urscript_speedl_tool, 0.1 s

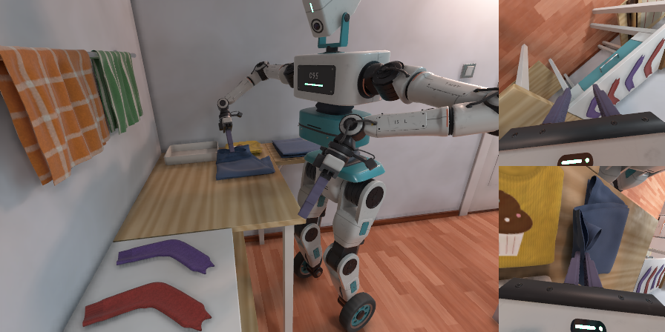R -121 471 1311, 15 86 -50, 15 -51 -84, 10. L 130 407 606, -52 82 -24, -24 -41 -88, 55. Base. Camera 1322, -2 40 92, 100 6 0

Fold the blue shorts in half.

speedl(in_tool([-0.001, -0.074, 0.037, -0.26, 0.03, 0.00]), a=5) # right
rq_move(244) # right
speedl(in_tool([0.000, 0.000, 0.000, 0.00, 0.00, 0.00]), a=5) # left
rq_move(145) # left
set_base([0.000, 0.000, 0.00])
